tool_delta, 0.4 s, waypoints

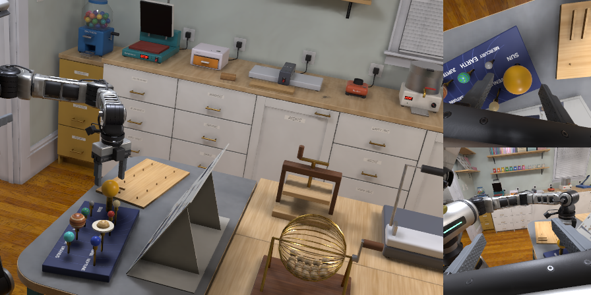R -520 568 1357, 29 7 95, 95 -13 -28, 110. L -234 806 1556, 0 100 0, 69 0 72, 76. Camera 1826, 5 39 92, 99 -13 0

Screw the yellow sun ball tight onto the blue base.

R500500500 L534494441500500500500
